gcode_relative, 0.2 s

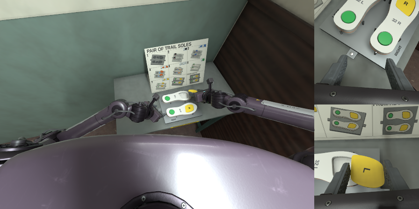R 515 -232 951, 68 26 -69, 35 -94 0, 55. L 367 -2 960, 41 -43 -80, -73 -69 0, 64. Base. Camera 118 1 1533, 45 2 -89, 4 -100 0

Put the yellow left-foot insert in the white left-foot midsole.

T1 G91 G1 X-2.8 Y33.2 Z-7.2 A-0.1 B0.0 C7.7 S51.7
T2 G91 G1 X-7.9 Y24.2 Z0.9 A0.0 B-0.1 C-5.2 S64.3
